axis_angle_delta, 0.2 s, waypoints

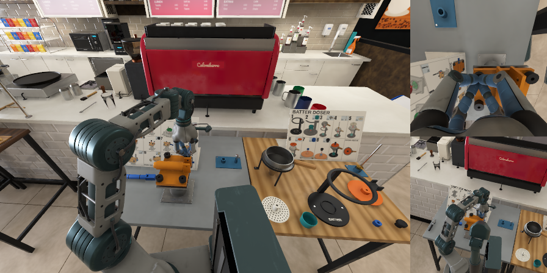R -57 -438 214, 0 0 -100, 83 56 0, 5, tips 0 -12 156, 11 0 157, 0 12 157, -12 0 157. Base. Head -98 39. Camera -71 78 724, -10 -77 -64, -99 13 0

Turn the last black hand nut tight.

position: 0.0 0.0 -1.0; rotation: 0.00 0.00 -1.00 11.0; gripper: 0.0; thumb: 0.0 0.1 -0.1; index: -0.2 0.0 -0.2; middle: 0.0 -0.3 -0.2; ring: 0.2 0.0 -0.1
base: 0.0 0.0 0.0
